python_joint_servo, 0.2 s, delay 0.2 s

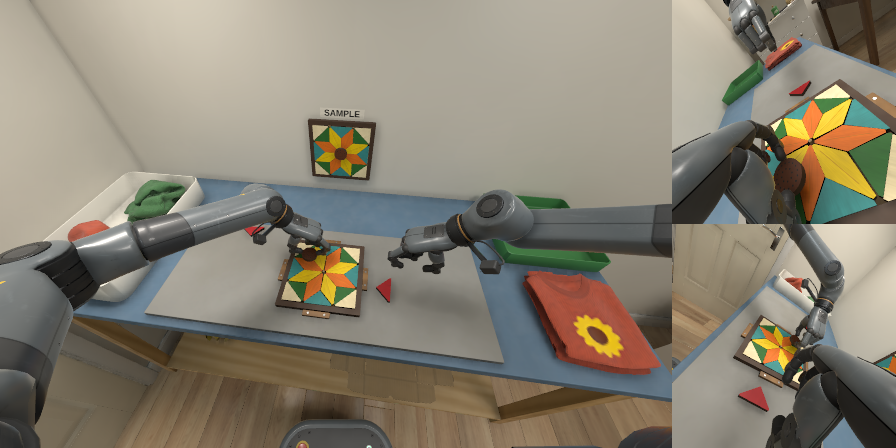R joints 96 88 -127 115 -36 26 105, 453 -182 136, 0 1 -100, 33 94 1, 25, tips 17 18 108, 27 75 109, 6 44 74, -13 40 66. L joints 55 51 -66 95 97 -51 -44, 559 73 54, 1 0 -100, -6 100 0, 23, tips 17 -19 108, 26 -72 109, 6 -45 64, -13 -42 57. Torso joints 676. Base. Camera 130 0 631, 68 0 -73, -1 -100 0
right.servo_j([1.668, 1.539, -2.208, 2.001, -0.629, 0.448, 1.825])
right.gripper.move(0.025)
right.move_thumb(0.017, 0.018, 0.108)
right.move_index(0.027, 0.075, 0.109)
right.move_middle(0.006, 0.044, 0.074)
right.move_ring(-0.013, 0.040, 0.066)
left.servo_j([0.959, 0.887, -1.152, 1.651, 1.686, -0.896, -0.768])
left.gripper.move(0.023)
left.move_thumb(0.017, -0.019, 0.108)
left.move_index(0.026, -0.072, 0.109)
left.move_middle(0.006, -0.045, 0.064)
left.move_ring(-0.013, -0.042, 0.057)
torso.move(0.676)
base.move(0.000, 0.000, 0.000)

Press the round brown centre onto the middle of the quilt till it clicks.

right.servo_j([1.571, 1.726, -2.121, 1.927, -0.611, 0.654, 1.666])
right.move_thumb(0.017, 0.017, 0.108)
right.move_index(0.026, 0.074, 0.109)
left.servo_j([0.945, 0.888, -1.217, 1.812, 1.535, -0.818, -0.569])
left.gripper.move(0.007)
left.move_thumb(0.018, -0.026, 0.106)
left.move_index(0.026, -0.066, 0.107)
